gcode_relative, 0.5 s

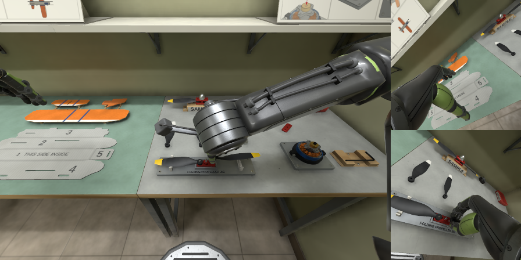R 350 -50 56, -5 -4 -100, 98 -22 -4, 8, tips 15 36 124, 24 59 126, 6 59 125, -10 42 56, -22 42 51. L 333 369 219, 0 0 -100, -100 0 0, 96, tips 15 12 123, 21 -106 124, 4 -106 125, -13 -107 122, -28 -104 102. Base. Head 0 43. Camera 103 2 393, 73 0 -68, 0 -100 0

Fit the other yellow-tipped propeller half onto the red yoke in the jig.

T1 G91 G1 X-0.7 Y0.4 Z-1.4 A2.0 B-2.9 C-2.1 S0.0
